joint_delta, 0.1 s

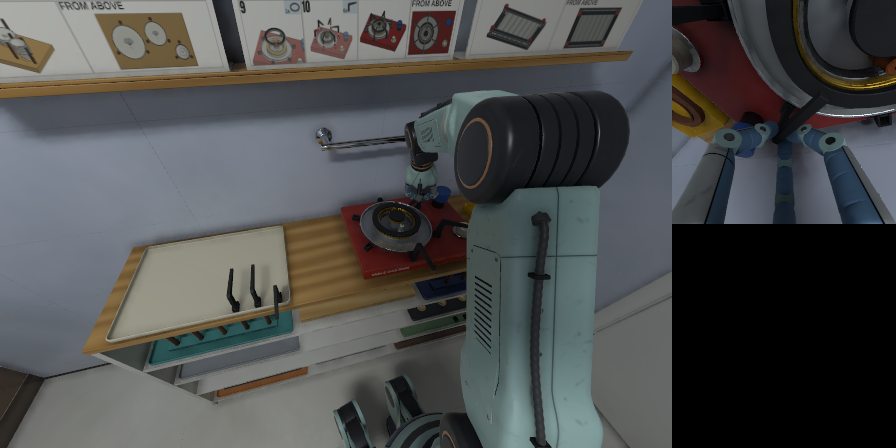R joints 25 22 85 -14 47 -36, 508 -309 116, 14 -35 -92, 93 35 1, 7, tips 0 -16 147, 6 6 145, -8 6 145. Torso joints 151. Base. Head -23 45. Camera 58 179 584, 65 -27 -71, -39 -92 0

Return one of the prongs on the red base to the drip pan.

R500500500501500500518t500490500i512505501m490505501 B500500500 E501500
